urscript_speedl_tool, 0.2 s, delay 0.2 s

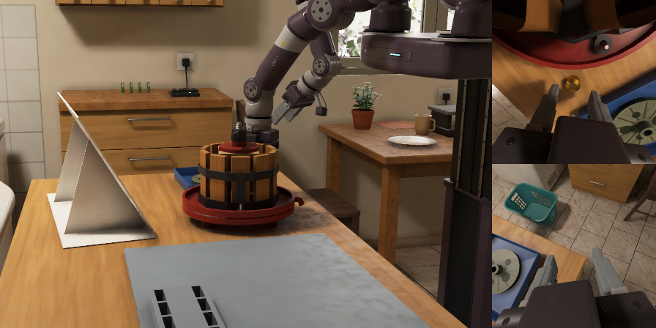R 109 302 1902, -51 73 46, 66 0 75, 54. L 34 408 1613, -1 100 0, -89 0 45, 46. Base. Camera 465, 0 23 97, 100 -1 0

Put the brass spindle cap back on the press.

speedl(in_tool([0.000, 0.000, 0.000, 0.00, 0.00, 0.00]), a=5) # right
rq_move(107) # right
speedl(in_tool([0.002, -0.001, 0.073, 0.00, 0.00, 0.00]), a=5) # left
rq_move(131) # left
set_base([0.000, 0.000, 0.00])
